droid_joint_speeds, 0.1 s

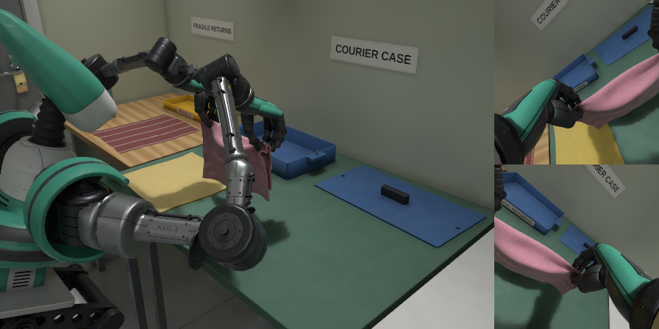R joints 107 65 -42 120 77 -104 47, 510 -260 211, 6 -1 -100, 100 -4 6, 6, tips 16 40 122, 21 61 125, 4 62 125, -12 57 122, -28 59 109. L joints 136 16 -78 98 77 -99 79, 517 -59 212, 5 -1 -100, -100 2 -5, 4, tips 16 -42 122, 21 -60 125, 4 -60 124, -12 -57 122, -27 -59 109. Torso joints 86. Base. Camera -123 -961 601, 58 69 -42, 76 -65 -2

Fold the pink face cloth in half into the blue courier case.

[-0.02, -0.42, -0.23, -0.32, -0.57, 0.32, 0.01, 1.00, 0.000, 0.000, 0.000, 0.000, 0.000, 0.000, 0.000, 0.000, 0.000, 0.000, 0.000, 0.000, 0.000, 0.000, 0.000, -0.04, 0.26, -0.22, -0.08, -0.39, 0.39, -0.32, 1.00, 0.000, 0.000, 0.000, 0.000, 0.000, 0.000, 0.000, 0.000, 0.000, 0.000, 0.000, 0.000, 0.000, 0.000, 0.000, -0.001, 0.000, 0.000, 0.00]
